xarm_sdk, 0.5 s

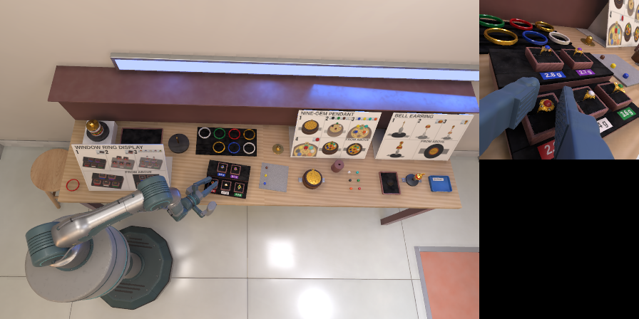R 444 -518 48, 73 -59 -34, -62 -79 4, 24. Base. Camera -13 -637 1630, 36 0 -93, 11 -99 4
arm.set_servo_cartesian([443.5, -518.2, 47.9, 173.1, -70.1, -31.7])
arm.set_gripper_position(226)
base.move(0.0, 0.0, 0.0)

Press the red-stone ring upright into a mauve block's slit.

arm.set_servo_cartesian([442.9, -519.5, 72.6, 172.9, -70.1, -31.5])
base.move(0.0, -0.1, 0.0)
